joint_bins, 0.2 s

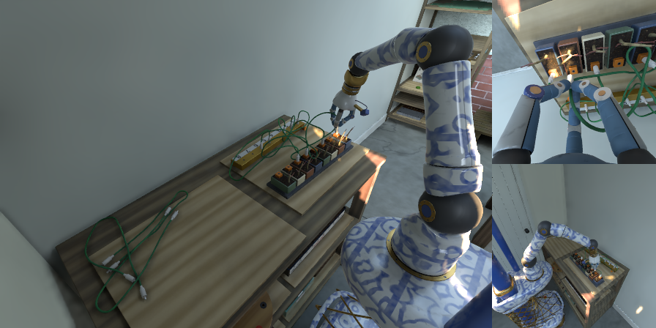R joints 39 28 0 91 5 51 -86, 492 -318 991, 19 -6 -98, 70 71 9, 1, tips 0 -15 147, 6 0 147, -4 4 147. Torso joints 521. Base. Camera 99 584 1537, 55 -55 -63, -72 -69 -3

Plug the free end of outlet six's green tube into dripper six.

120 142 125 112 121 137 139 0 128 128 128 128 128 128 128 128 128 128 128 128 128
